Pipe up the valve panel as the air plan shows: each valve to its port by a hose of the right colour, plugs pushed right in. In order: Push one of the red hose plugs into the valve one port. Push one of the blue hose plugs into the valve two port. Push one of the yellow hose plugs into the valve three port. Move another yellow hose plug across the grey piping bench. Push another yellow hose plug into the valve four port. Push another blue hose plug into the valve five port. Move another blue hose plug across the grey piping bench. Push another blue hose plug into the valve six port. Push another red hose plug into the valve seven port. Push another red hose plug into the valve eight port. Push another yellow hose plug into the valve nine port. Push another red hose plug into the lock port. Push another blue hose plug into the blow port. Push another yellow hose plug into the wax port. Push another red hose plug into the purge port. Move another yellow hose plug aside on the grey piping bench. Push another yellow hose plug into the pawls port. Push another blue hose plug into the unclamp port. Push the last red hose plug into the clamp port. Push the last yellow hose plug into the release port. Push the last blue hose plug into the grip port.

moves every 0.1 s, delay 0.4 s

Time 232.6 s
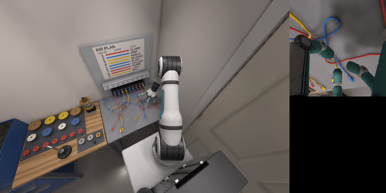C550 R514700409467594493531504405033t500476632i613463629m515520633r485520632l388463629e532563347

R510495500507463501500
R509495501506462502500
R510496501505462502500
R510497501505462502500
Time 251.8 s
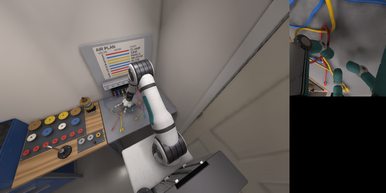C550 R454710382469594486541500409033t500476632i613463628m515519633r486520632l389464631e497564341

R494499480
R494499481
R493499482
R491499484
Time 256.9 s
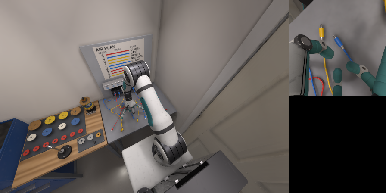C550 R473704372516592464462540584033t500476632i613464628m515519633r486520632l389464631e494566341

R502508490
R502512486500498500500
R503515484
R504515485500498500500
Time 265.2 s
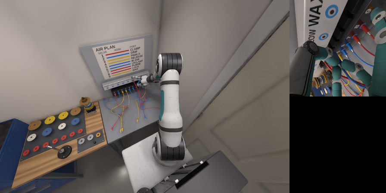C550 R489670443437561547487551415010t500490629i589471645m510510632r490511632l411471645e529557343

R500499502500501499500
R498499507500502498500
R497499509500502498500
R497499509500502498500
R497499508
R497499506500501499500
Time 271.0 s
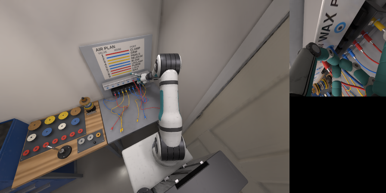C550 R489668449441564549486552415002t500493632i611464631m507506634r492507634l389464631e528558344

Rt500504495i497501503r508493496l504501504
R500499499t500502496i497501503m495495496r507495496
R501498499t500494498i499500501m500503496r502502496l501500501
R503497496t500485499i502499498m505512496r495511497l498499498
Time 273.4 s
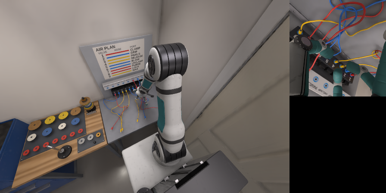C550 R492675403487587548401493485034t500475633i612463629m514520633r486520632l387463629e517538316

R499514476486537503500
R498515477485537503500
R499515478484537503500
R500516478483537503500
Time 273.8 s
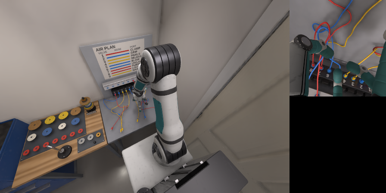C550 R491680394502593536406490532034t500475633i612463629m514520633r486520632l387463629e512539317

R500517477482536503500
R500519476481535503500
R500520476480533503500
R501522477481528502500
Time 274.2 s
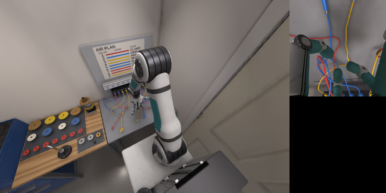C550 R490688381512599506446501584034t500475633i612463629m514520633r486520632l387463629e508545324

R501522481484522501500
R501519488490513501500
R501513494495506501500
hold
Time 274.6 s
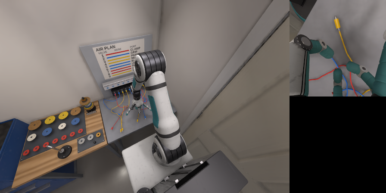C550 R489696371504597477490524597034t500475633i612463629m514520633r486520632l387463629e507551332

hold
hold
hold
hold
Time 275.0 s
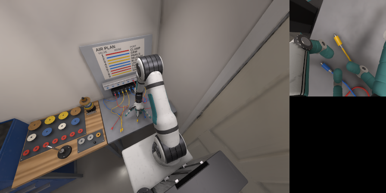C550 R488704365495592460511540591034t500475633i612463629m514520633r486520632l387463629e508559341

hold
R502500500
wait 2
R501499500
hold
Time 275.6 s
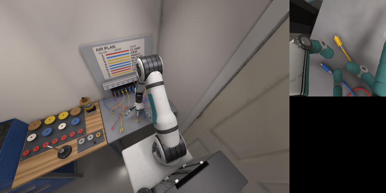C550 R488705365495592460511540591034t500475633i612463629m514520633r486520632l387463629e508559341

hold
R499503496
R497507492500501500500
R496511487500502500500
R495514484501504500500
R495514484501504500500
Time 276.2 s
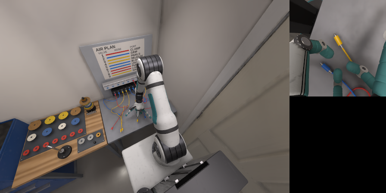C550 R488705365495592460511540591034t500475633i612463629m514520633r486520632l387463629e507559341

R496513488500503500500
R498511493
R500510497500501500500
R501507499
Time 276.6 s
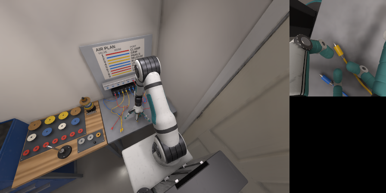C550 R485711359493592461515539591034t500475633i612463629m514520633r486520632l387463629e505561342

R501504500
hold
R501501499
hold
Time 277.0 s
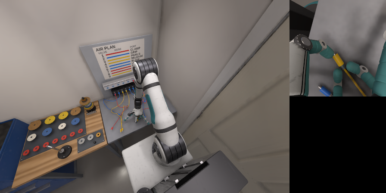C550 R484716357493592461517540590033t500475633i612463629m514520633r486520632l387463629e503564344

Rr500501501
Rt500501500m500500501r501500501
Rt500505500m497497501r503497501
Rt500508500m495494501r505495501
Rt500510500m494492500r506492500
Rt500505500m496496500r504496500
Rt500505499m496495499r502498499
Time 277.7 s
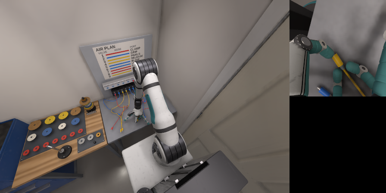C550 R484716357493592462517539590032t500475633i612463629m514519632r485519632l387463629e503565344

Rt500501499m498499498r502499498l501500501
Rt500502498i496502504m497498497r503497497l503501503
Ri494502505l506502506
Ri494502505l507503507
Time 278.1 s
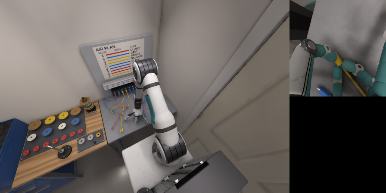C550 R484716357493592461517539590015t500485633i612463629m510512634r490513634l387463629e503565344

Ri494502505l507502506
R501500499i494502505l505502504
Ri494502504l503501502
Ri494502504l502501501
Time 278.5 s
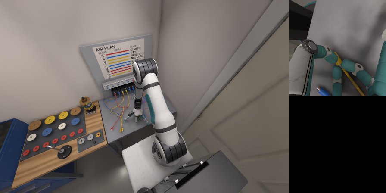C550 R484716357493592461517540590013t500487631i608465633m510511633r490512633l391464633e503565345

Ri494502504l503501502
R501498500i493502504l505501503
R501494500l505502503
R501491499
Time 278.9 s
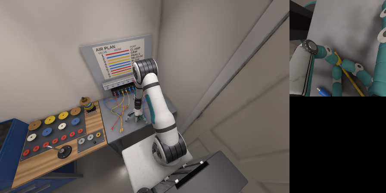C550 R484717357493592461517540590012t500487631i601467638m510511633r490511633l398467638e503565345

R501488499l504501502
R501485500l504501502
R501483500
R501482500
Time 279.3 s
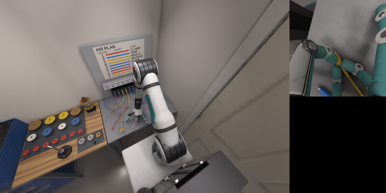C550 R484715357493592461517540590012t500488631i594469643m510511633r490511633l403468641e504563343

R501482499
R501488499
R501495500
hold
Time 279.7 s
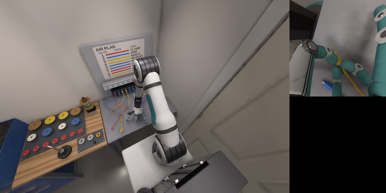C550 R484709357493592461517539590012t500488631i594469643m510511633r490511633l406469643e505558340

hold
R503495503500503500500
R506490508501508501500t500502499i499501501m496497497r504498497l501500501
R509485515503514501500i497501501l502501501
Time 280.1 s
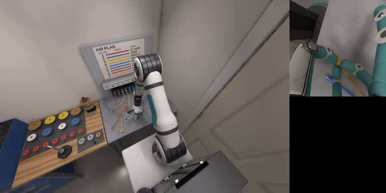C550 R484705357493592461517540590012t500488631i594469643m510511633r490511633l407470643e506556338

R512481521503520501500i497501502l503501501
R513478524502526502500t500501499i497501501r504498497l503501501
R513478525501530502500
R513479525500532502500
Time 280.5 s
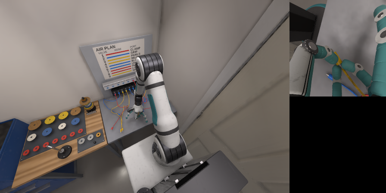C550 R486702360489592463525539589011t500488630i593470643m510510632r490511632l407470643e510554336

R512480525499533502500l501500501
R511481524498533503500
R511483524497533504500i500500501
R511484524496533504500
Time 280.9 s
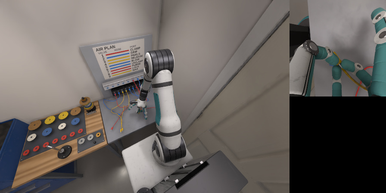C550 R491693371474593473558537572010t500489629i589471645m510509632r490511632l410471644e519548333

R510485525496533505500
R509486525495533506500
R508487526494533507500
R508488527493532508500i500500499
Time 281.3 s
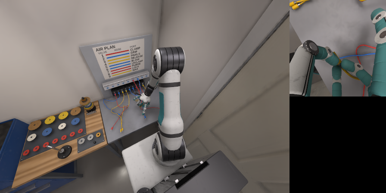C550 R495685382459590487584543533010t500490629i590471645m510509632r490511632l411471645e526546330

R508489527492531509500
R508490527492531509500
R508490529492530510500
R507490530492529511500
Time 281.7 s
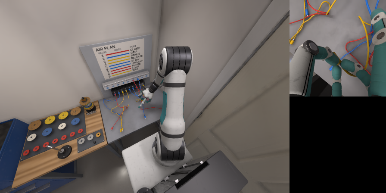C550 R499679395448585504584552484010t500490629i589471645m510509632r490511632l411471645e530545330

R507492531492529512500i500500501
R507493533492528512500
R506493535492526513500
R504493537493524513500
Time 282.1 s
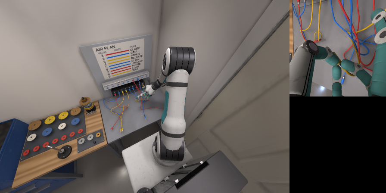C550 R502674408441578520557558442010t500490629i589471645m510509632r490511632l411471645e534547332

R502494539494521513500
R498495539496516511500i500500499
R495497536498512508500
R492498530500507505500
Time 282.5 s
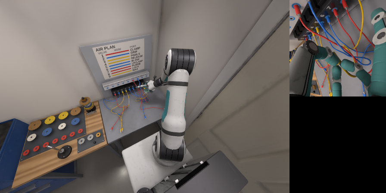C550 R505671424438570536516556419010t500490629i590471645m510509632r490511632l411471645e536551336

R491498523
R493498515
R495499508i500500501
R497498503
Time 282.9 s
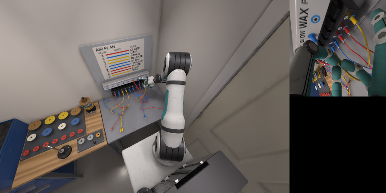C550 R504670442437562546489551415010t500490629i589471645m510509632r490511632l411471645e536558343

hold
hold
hold
Ri500500499
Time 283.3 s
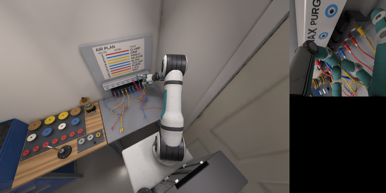C550 R501669448437562547488552415010t500490629i590471645m510509632r490511632l411471645e535560345

hold
hold
R500499498
hold
Ri500500501
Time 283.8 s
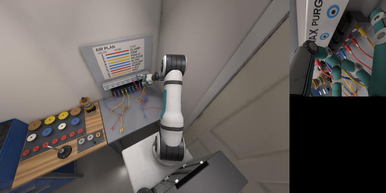C550 R501669448437562547488552415010t500490629i589471645m510509632r490511632l411471645e534560345

hold
R500499500
R500500504
R499501508500500501500
R498500509i500500499
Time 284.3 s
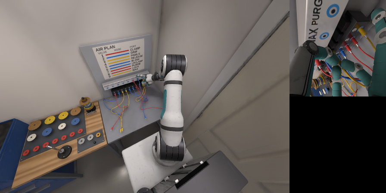C550 R501669448437562547488552415010t500490629i590471645m510509632r490511632l411471645e534560345

R498499509
R497499508501501500500
R497499506
R497498505
